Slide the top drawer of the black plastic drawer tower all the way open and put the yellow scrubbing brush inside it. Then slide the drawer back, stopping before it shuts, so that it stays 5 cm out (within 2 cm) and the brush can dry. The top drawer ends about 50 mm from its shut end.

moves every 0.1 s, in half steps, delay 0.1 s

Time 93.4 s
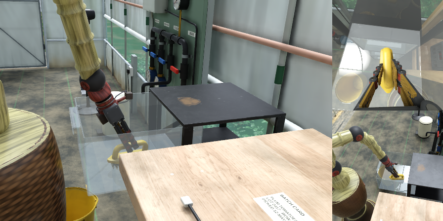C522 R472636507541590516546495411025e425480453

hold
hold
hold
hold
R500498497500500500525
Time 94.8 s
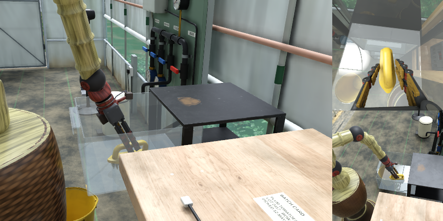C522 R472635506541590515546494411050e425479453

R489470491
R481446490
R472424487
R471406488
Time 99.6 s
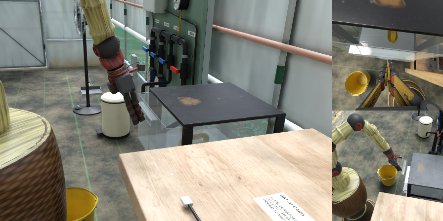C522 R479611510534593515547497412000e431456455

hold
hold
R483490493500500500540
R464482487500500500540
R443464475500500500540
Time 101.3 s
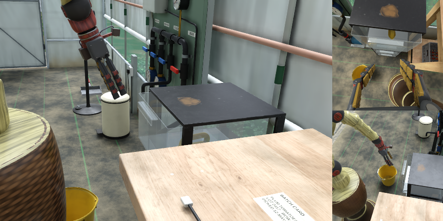C522 R459582504535593515547496412089e415433435

R500498497501500501538
hold
R502498496500500500500
hold
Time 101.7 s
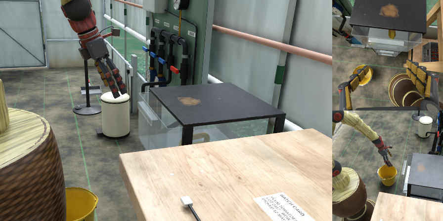C522 R459582504534593515547497412124e415433435

hold
R501496499
hold
hold
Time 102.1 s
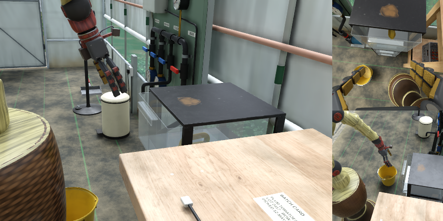C522 R459582504535593515547497412132e415433435

hold
hold
hold
hold
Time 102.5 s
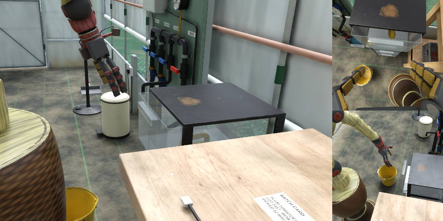C522 R459582504535593515547497412132e415433435

hold
hold
hold
hold
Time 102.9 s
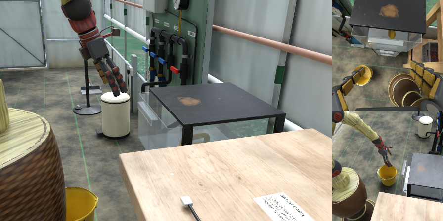C522 R459582504535593515547497412132e415433435

done
